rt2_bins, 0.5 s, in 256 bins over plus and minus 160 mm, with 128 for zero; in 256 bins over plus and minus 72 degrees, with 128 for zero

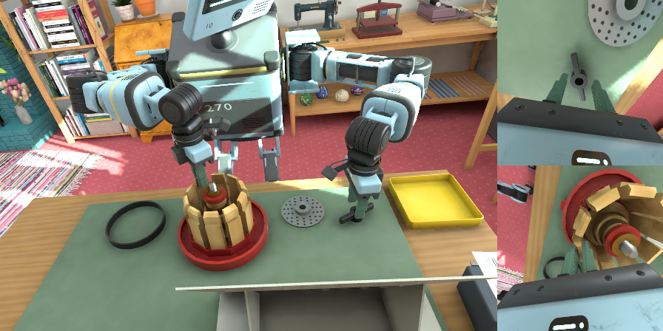R 523 -40 153, 0 0 -100, 79 61 0, 10. L 538 340 56, -1 -3 -100, -99 -11 2, 46. Base. Camera 1116 170 644, -79 -11 -60, -6 99 -12

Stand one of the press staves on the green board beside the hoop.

0 117 115 163 128 128 127 254 113 67 165 129 128 109 185 128 128 128
